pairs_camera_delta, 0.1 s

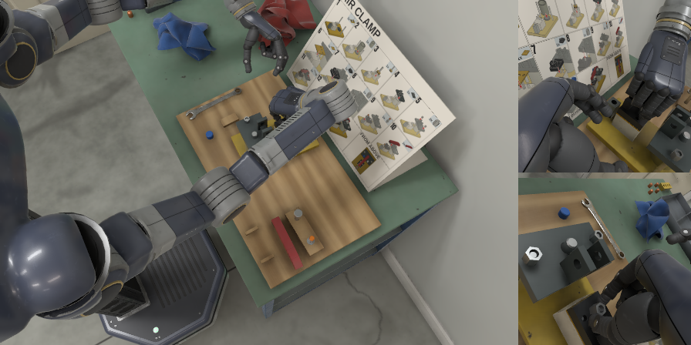R 65 -125 1065, 5 31 95, -83 -52 22, 2, tips 15 35 125, 15 61 126, 6 44 74, -10 40 66, -21 39 60. L 9 -260 1062, -9 95 31, -99 -12 7, 53, tips 15 -13 125, 24 -81 126, 7 -81 126, -10 -40 66, -21 -39 59. Base. Camera 1049, -2 -37 -93

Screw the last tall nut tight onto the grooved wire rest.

R: position x=-1 y=+0 z=+1 rotation rx=+0.2 ry=+7.7 rz=+19.5 grip=-2 thumb thumb_x=+0 thumb_y=+5 thumb_z=-2 index index_x=+1 index_y=-9 index_z=-2 middle middle_x=+0 middle_y=-1 middle_z=-1 ring ring_x=+0 ring_y=+1 ring_z=-1 little little_x=+0 little_y=+0 little_z=-1 | L: position x=+0 y=+0 z=+0 grip=+1 thumb thumb_x=+0 thumb_y=+0 thumb_z=+0 index index_x=+0 index_y=+0 index_z=+0 middle middle_x=+0 middle_y=+0 middle_z=+0 ring ring_x=+0 ring_y=+0 ring_z=+0 little little_x=+0 little_y=+0 little_z=+0 | base forward=+0 left=+0 turn_left=+0.0
